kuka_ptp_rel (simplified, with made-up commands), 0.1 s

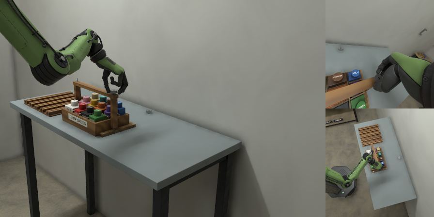R joints 8 34 98 -95 76, 461 -445 182, 3 3 -100, 22 -97 -3, 29, tips 15 24 125, 24 67 125, 6 68 125, -10 41 63. Torso joints 923. Base. Camera -808 -908 557, 93 19 -32, 21 -98 4

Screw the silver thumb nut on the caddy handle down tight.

PTP_REL {A1 -1.11, A2 0.42, A3 0.94, A4 2.87, A5 -8.11}
GRIP(30.9)
SET_index({index_x 0.0, index_y 1.2, index_z 0.0})
SET_middle({middle_x 0.0, middle_y 1.4, middle_z 0.0})
